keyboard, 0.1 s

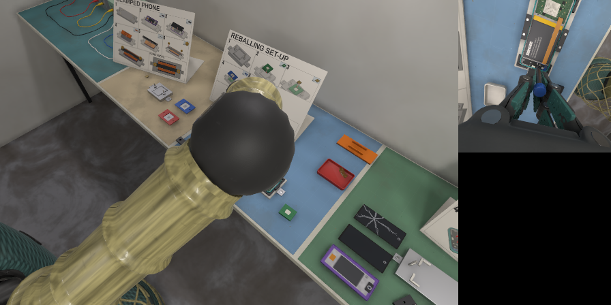R 29 761 574, 0 100 -1, -68 -1 -74, 8. Base. Camera 856, -1 81 58, 100 1 0

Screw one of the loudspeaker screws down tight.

> d1 w2 e4 x2
